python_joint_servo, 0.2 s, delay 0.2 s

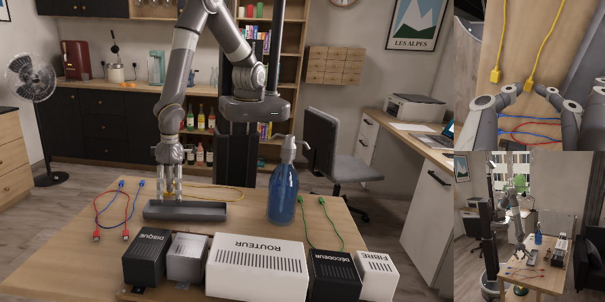R joints 51 41 -2 122 -6 19 -54, 314 -356 846, -2 -3 -100, 100 -4 -2, 23, tips 0 -25 176, 30 123 159, 0 21 178, -30 123 158. Torso joints 834. Base. Camera 1278 -367 1354, -91 21 -36, 21 98 4
arm.servo_j([0.897, 0.712, -0.038, 2.136, -0.105, 0.330, -0.946])
arm.gripper.move(0.023)
arm.move_thumb(0.000, -0.025, 0.176)
arm.move_index(0.030, 0.123, 0.159)
arm.move_middle(0.000, 0.021, 0.178)
arm.move_ring(-0.030, 0.123, 0.158)
torso.move(0.834)
base.move(0.000, 0.000, 0.000)

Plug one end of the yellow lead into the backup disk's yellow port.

arm.servo_j([0.897, 0.776, -0.036, 2.116, -0.094, 0.279, -0.929])
arm.move_index(0.030, 0.125, 0.156)
arm.move_middle(0.000, 0.022, 0.177)
arm.move_ring(-0.030, 0.125, 0.158)
